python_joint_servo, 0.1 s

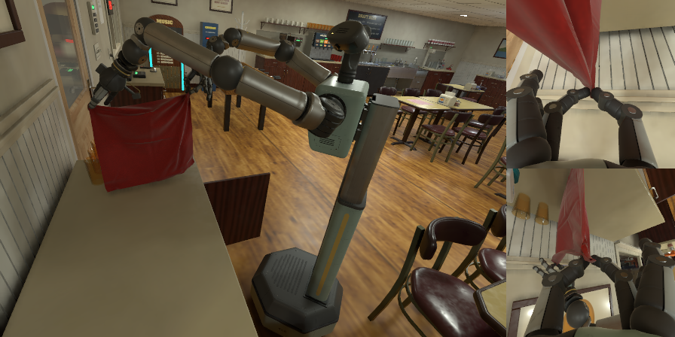R joints 117 -2 -100 59 -39 41 3, 608 252 1300, 2 74 -68, -100 3 0, 0, tips 0 -10 146, 23 78 145, 0 6 148, -23 86 142. L joints 113 33 -103 33 -72 -11 31, 798 535 1262, 53 37 -76, -57 82 1, 0, tips 0 9 143, 23 -77 145, 0 -7 145, -23 -87 142. Torso joints 793. Camera -28 1111 1562, 31 -81 -49, -90 -41 11
right.servo_j([2.038, -0.034, -1.743, 1.031, -0.683, 0.713, 0.048])
right.gripper.move(0.000)
right.move_thumb(0.000, -0.010, 0.146)
right.move_index(0.023, 0.078, 0.145)
right.move_middle(0.000, 0.006, 0.148)
right.move_ring(-0.023, 0.086, 0.142)
left.servo_j([1.974, 0.571, -1.800, 0.573, -1.251, -0.198, 0.535])
left.gripper.move(0.000)
left.move_thumb(0.000, 0.009, 0.143)
left.move_index(0.023, -0.077, 0.145)
left.move_middle(0.000, -0.007, 0.145)
left.move_ring(-0.023, -0.087, 0.142)
torso.move(0.793)

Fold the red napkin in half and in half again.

right.servo_j([2.042, -0.010, -1.717, 1.056, -0.684, 0.698, 0.062])
right.move_thumb(0.000, 0.007, 0.138)
right.move_index(0.023, 0.077, 0.145)
right.move_middle(0.000, -0.018, 0.135)
right.move_ring(-0.023, 0.088, 0.140)
left.servo_j([1.992, 0.559, -1.801, 0.534, -1.249, -0.187, 0.509])
left.move_thumb(0.000, 0.000, 0.140)
left.move_middle(0.000, 0.009, 0.137)
left.move_ring(-0.023, -0.089, 0.140)
